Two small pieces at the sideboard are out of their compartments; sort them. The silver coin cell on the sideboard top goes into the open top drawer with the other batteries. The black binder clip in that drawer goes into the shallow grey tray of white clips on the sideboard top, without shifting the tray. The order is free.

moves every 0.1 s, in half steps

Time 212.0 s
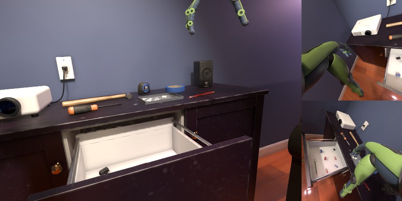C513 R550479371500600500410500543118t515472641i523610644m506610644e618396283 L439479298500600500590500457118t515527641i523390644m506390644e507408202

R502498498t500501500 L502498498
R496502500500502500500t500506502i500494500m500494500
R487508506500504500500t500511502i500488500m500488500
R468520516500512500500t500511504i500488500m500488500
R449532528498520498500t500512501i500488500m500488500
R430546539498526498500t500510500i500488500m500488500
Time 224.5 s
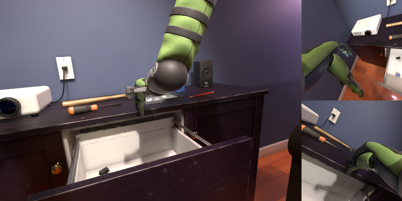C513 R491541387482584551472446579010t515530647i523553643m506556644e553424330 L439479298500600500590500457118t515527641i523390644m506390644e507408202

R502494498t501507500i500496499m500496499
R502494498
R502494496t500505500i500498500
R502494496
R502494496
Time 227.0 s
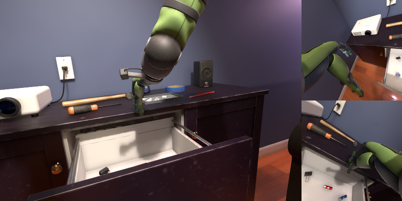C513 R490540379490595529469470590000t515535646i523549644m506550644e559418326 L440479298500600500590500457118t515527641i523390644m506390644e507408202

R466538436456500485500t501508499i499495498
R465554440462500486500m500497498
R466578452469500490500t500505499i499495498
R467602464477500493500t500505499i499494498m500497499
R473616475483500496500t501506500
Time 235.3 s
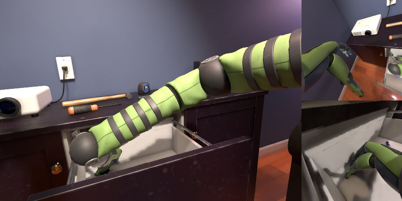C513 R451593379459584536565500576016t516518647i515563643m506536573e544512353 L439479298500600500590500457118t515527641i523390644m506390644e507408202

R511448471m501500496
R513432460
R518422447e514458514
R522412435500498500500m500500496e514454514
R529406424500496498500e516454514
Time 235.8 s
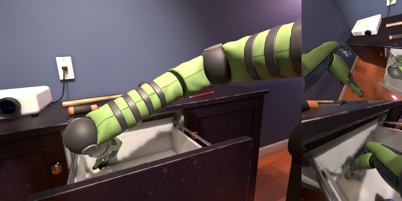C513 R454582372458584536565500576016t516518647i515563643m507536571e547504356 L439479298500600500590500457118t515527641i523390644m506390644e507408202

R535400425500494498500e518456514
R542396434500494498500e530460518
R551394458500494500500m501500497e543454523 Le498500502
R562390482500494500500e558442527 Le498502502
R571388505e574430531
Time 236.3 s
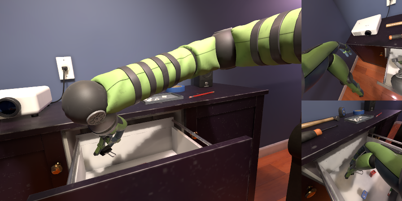C513 R464559359457584534561500579017t516518647i515563643m507537569e554494361 L439479298500600500590500457118t515527641i523390644m506390644e507407202

R575386519500496498500e584426530
R578390531500494498500e592426525
R581398539500494498500
R585412554500494500500
R587424568500494500500
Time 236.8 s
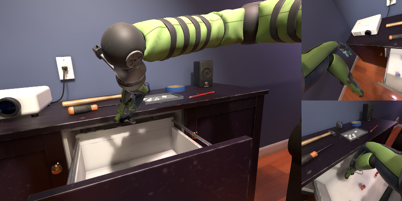C513 R480537366456584532558500581017t516518647i515563643m507537568e575478366 L440479298500600500590500457118t515527641i523390644m506390644e507408202

R588436582500494500500e632446506
R589444590500494500500e635456500
R588452594500494500500e630464492
R586460598e623468487
R579474605500496500500e611480485
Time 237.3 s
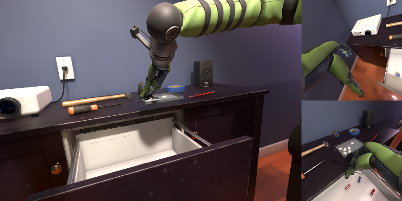C513 R499526385455584529554500584017t516518647i515563643m507537568e602468366 L440479298500600500590500457118t515527641i523390644m506390644e507408202

R574486614e597492484
R569498619502496500500e587504485
R567504621
R565506621502496502500
R563508619
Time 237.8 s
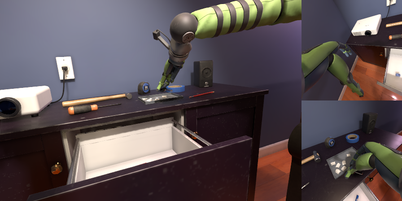C513 R513525410454584528552500585017t516518647i515563643m507537568e620467363 L440479298500600500590500457118t515527641i523390644m506390644e507408202

R558514610e541522493
R548522595502498500500e528532499
R531532571e516532502
R516536548e503532506
R505532526
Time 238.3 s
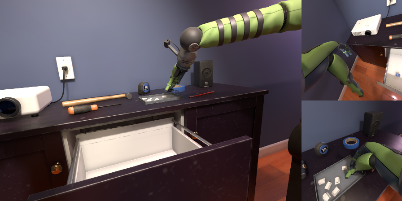C513 R522531429454584528551500586017t516518647i515563643m507537568e626472362 L440479298500600500590500457118t515527641i523390644m506390644e507408202

R499522512
R500512502
hold
R502500498
hold
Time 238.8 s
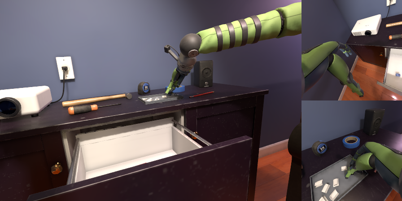C513 R522534431453584528551500586017t516518647i515563643m507537568e626475363 L440479298500600500590500457118t515527641i523390644m506390644e507408202

hold
R500498498
R500500498
R500502498
R500504498
R500504498
R500506498
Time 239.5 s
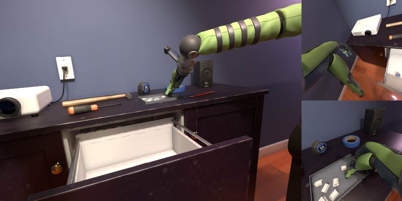C513 R522535431454584528551500586017t516518647i515563643m507537568e625476363 L439479298500600500590500457118t515527641i523390644m506390644e507408202

R500508498
R502510498
R502510498
R502510498
R502510498
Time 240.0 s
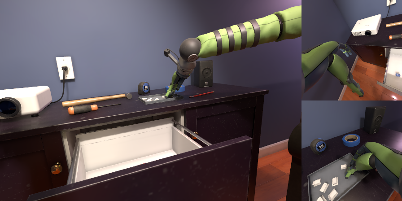C513 R522538431454584528551499586017t516518647i515563643m507537568e625477363 L439479298500600500590500457118t515527641i523390644m506390644e507408202

R500510498
R502496498
hold
hold
hold
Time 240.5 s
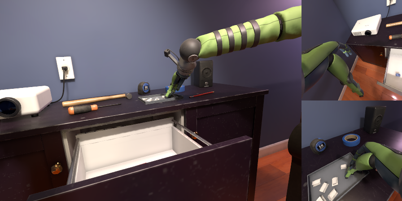C513 R522538431453584528551499586017t517518647i515563643m507537568e625477363 L439479298500600500590500457118t515527641i523390644m506390644e507408202

Rt498514500i502486496
hold
hold
R500496498
R500494498t499509500i500491497
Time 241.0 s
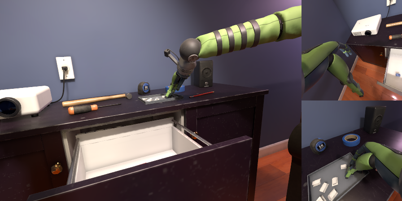C513 R522538431453584528551499586017t516518647i516563644m507537568e625477363 L439479298500600500590500457118t515527641i523390644m506390644e507408202

Rt500502500i500498499m500500499
Rt500499500i500501500m500500499
Rt500499500i500502500m500500499
Rt499498500i500502500m500500499
hold
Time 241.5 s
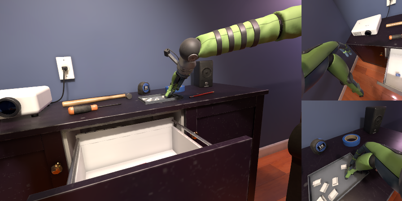C513 R522537431453584528551499586021t517516647i515566644m507537568e625476363 L439479298500600500590500457118t515527641i523390644m506390644e507408202

hold
Ri500501500m500498504
Rt499499500i500501500m500499504
R502496498m500497509
R502494498
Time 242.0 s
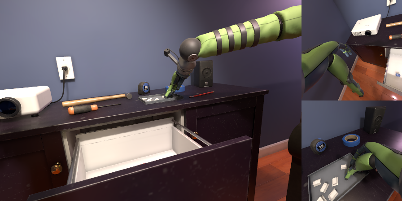C513 R522537431454584528551499586022t516514647i515567644m506535574e625476363 L439479298500600500590500457118t515527641i523390644m506390644e507408202

R502488498m500500505
R500478496m500500503
R501460494m500500503
R505446487t499497500i500503500m500500503
R512432468
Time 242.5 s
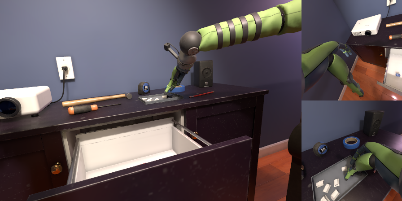C513 R522531430453584528551500586024t516512647i515569644m506535577e625473362 L439479298500600500590500457118t515527641i523390644m506390644e507408202

R520428445t499496499i500504500e530454478
R528424418t499495499i500505500m500500502
R534424401
R539424389498500500500t499493499i500507500m500499502
R538424385t499497500i500503500e551436452
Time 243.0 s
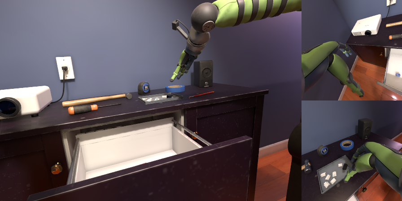C513 R528515412453584528551500586035t516505646i515577644m506534579e634461355 L440479298500600500590500457118t515527641i523390644m506390644e507408202

R539428389t499493499i500507500e549446452
R534436401t499497500i500503500m501499502
R527452424t500494499i500506500
R516468450t500496499
R509482473
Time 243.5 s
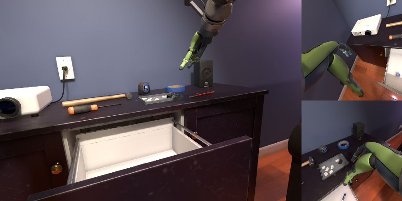C513 R534505396453584528551500586045t516498645i515583644m507533581e642451347 L440479298500600500590500457118t515527641i523390644m506390644e507408202

hold
hold
hold
hold
hold
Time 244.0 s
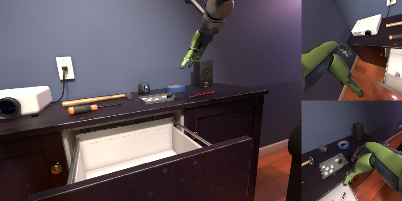C513 R534504395453584528551500586045t516498645i515584644m507533581e643451346 L440479298500600500590500457118t515527641i523390644m506390644e507408202

hold
hold
hold
hold
hold
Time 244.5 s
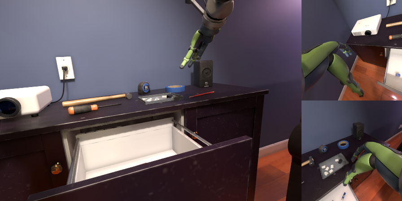C513 R534504395453584528551500586045t516498645i515584644m507533581e643451346 L440479298500600500590500457118t515527641i523390644m506390644e507408202

done
